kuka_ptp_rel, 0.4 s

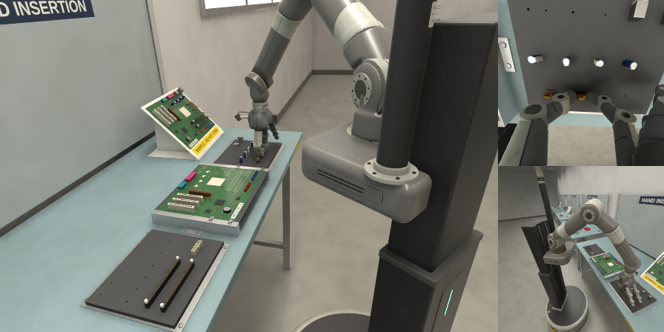R joints 21 49 15 100 -30 40 51, 610 -96 39, 0 0 -100, 56 -83 0, 16, tips 0 -21 176, 30 125 157, 0 19 178, -30 124 157. Torso joints 860. Base. Camera -322 658 575, 72 -53 -45, -61 -79 -6

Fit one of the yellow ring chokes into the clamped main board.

PTP_REL {A1 0.17, A2 -0.97, A3 0.22, A4 0.25, A5 0.14, A6 0.82, A7 -0.51}
GRIP(0.5)
SET_thumb({thumb_x 0.0, thumb_y 4.1, thumb_z -1.2})
SET_index({index_x 0.0, index_y -11.0, index_z 8.4})
SET_middle({middle_x 0.0, middle_y -5.0, middle_z -1.8})
SET_ring({ring_x 0.0, ring_y -10.9, ring_z 9.2})
